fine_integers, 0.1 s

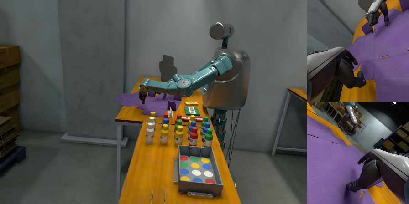R 510 -13 33, 28 19 -94, 78 52 34, 50, tips 15 2 124, 15 92 125, 6 44 74. L 588 222 53, 8 -12 -99, -51 85 -15, 16, tips 17 -25 107, 17 -68 107, 6 -43 74. Base. Camera 131 1799 658, 21 -91 -34, -97 -25 6
50974,-1283,3272,13890,25957,4626,5046,1470,219,12406,1494,9155,12543,633,4375,7392,58820,22186,5336,-8308,29742,-2177,1559,1687,-2528,10655,1722,-6825,10748,625,-4348,7414,0,0,0

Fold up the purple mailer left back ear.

50976,-1307,2340,13905,25966,4584,5036,1467,248,12412,1529,9133,12545,565,4379,7417,59701,23639,4408,-7714,30099,-1834,1547,1691,-2533,10668,1722,-6832,10743,598,-4359,7475,2,0,1
